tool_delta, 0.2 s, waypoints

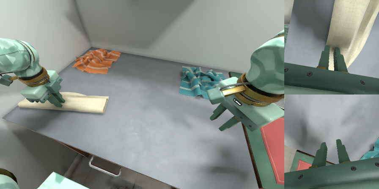R 222 296 147, 0 100 0, -37 0 93, 24. L -333 366 266, 0 100 0, 8 0 100, 12. Base. Head 18 50. Camera 1189, 0 77 64, 100 0 0

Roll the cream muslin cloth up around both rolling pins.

R500501500 L500513504501500500499 B500500500
